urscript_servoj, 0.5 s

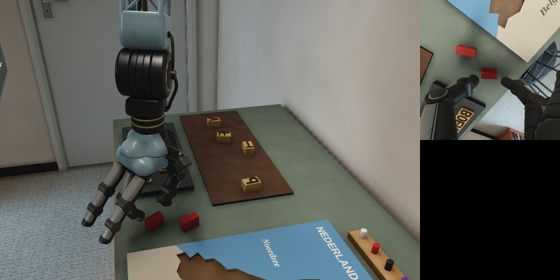R joints -27 49 -15 144 -48 -15 -141, 392 63 53, -3 -2 -100, -91 -40 3, 44, tips 0 -34 175, 30 124 157, 0 32 178, -30 125 157. Torso joints 633. Camera 285 -516 536, 32 81 -50, 93 -37 1
servoj([-0.4668, 0.8592, -0.2700, 2.5153, -0.8343, -0.2647, -2.4586])
rq_move(182)
set_thumb([0.000, -0.034, 0.175])
set_index([0.030, 0.124, 0.157])
set_middle([0.000, 0.032, 0.178])
set_ring([-0.030, 0.125, 0.157])
set_torso([0.633])

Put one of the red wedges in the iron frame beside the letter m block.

servoj([-0.4719, 0.9230, -0.2721, 2.4870, -0.8198, -0.2957, -2.4554])
set_thumb([0.000, -0.035, 0.176])
set_index([0.030, 0.124, 0.158])
